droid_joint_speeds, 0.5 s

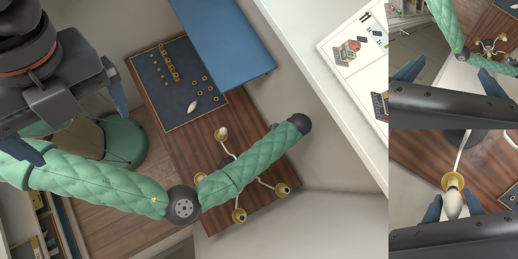R joints 77 27 -85 57 80 -84 -39, 1012 -247 266, -2 -1 -100, -93 36 1, 46. L joints 124 1 -71 91 126 -89 43, 464 -316 932, -6 -28 -96, 83 51 -20, 110. Torso joints 915. Base. Camera 601 -400 1215, 5 24 -97, 99 -11 2

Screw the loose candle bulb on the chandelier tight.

[0.02, 0.00, -0.04, 0.00, 0.03, 0.02, -1.91, 0.58, 0.00, 0.00, 0.00, 0.00, 0.00, 0.00, 0.00, 0.00, 0.001, 0.000, 0.000, 0.000]
